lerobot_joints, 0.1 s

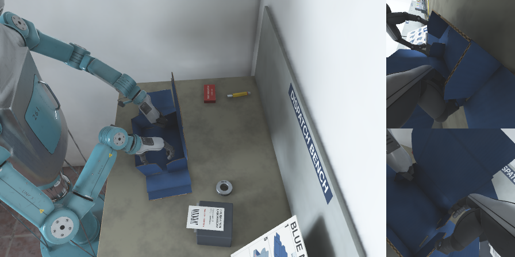R joints 29 26 -46 115 11 -80 42, 463 -108 100, 8 2 -100, 98 18 8, 67, tips 15 5 124, 22 86 125, 4 87 125. L joints 31 32 -54 100 22 -44 -31, 510 112 44, 61 20 -76, -26 96 4, 0, tips 18 -38 106, 20 -51 108, 6 -45 63. Torso joints 410. Base. Camera 514 -794 1046, 8 64 -76, 99 -16 -3
{"right_j1.pos": 29.4, "right_j2.pos": 26.2, "right_j3.pos": -46.0, "right_j4.pos": 114.7, "right_j5.pos": 10.8, "right_j6.pos": -80.2, "right_j7.pos": 42.3, "right_grip.pos": 70, "right_thumb_x.pos": 14.7, "right_thumb_y.pos": 4.6, "right_thumb_z.pos": 123.8, "right_index_x.pos": 21.7, "right_index_y.pos": 86.4, "right_index_z.pos": 125.3, "right_middle_x.pos": 3.7, "right_middle_y.pos": 87.1, "right_middle_z.pos": 125.3, "left_j1.pos": 31.2, "left_j2.pos": 31.6, "left_j3.pos": -53.9, "left_j4.pos": 99.6, "left_j5.pos": 21.5, "left_j6.pos": -43.8, "left_j7.pos": -31.4, "left_grip.pos": 0, "left_thumb_x.pos": 18.4, "left_thumb_y.pos": -37.6, "left_thumb_z.pos": 106.0, "left_index_x.pos": 19.5, "left_index_y.pos": -51.3, "left_index_z.pos": 107.9, "left_middle_x.pos": 6.3, "left_middle_y.pos": -45.2, "left_middle_z.pos": 63.2, "t1.pos": 410.2, "forward.pos": 0.0, "left.pos": 0.0, "turn_left.pos": 0.0}

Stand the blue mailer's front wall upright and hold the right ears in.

{"right_j1.pos": 31.5, "right_j2.pos": 24.5, "right_j3.pos": -45.7, "right_j4.pos": 109.0, "right_j5.pos": 12.7, "right_j6.pos": -78.1, "right_j7.pos": 40.6, "right_grip.pos": 67, "right_thumb_x.pos": 15.7, "right_thumb_y.pos": 7.8, "right_thumb_z.pos": 123.8, "right_index_x.pos": 21.3, "right_index_y.pos": 86.2, "right_index_z.pos": 125.7, "right_middle_x.pos": 3.7, "right_middle_y.pos": 86.9, "right_middle_z.pos": 125.3, "left_j1.pos": 31.4, "left_j2.pos": 31.4, "left_j3.pos": -54.1, "left_j4.pos": 98.4, "left_j5.pos": 21.8, "left_j6.pos": -43.6, "left_j7.pos": -31.6, "left_grip.pos": 0, "left_thumb_x.pos": 20.4, "left_thumb_y.pos": -57.6, "left_thumb_z.pos": 93.0, "left_index_x.pos": 23.3, "left_index_y.pos": -31.4, "left_index_z.pos": 91.9, "left_middle_x.pos": 6.3, "left_middle_y.pos": -45.2, "left_middle_z.pos": 63.1, "t1.pos": 409.8, "forward.pos": 0.0, "left.pos": 0.0, "turn_left.pos": 0.0}
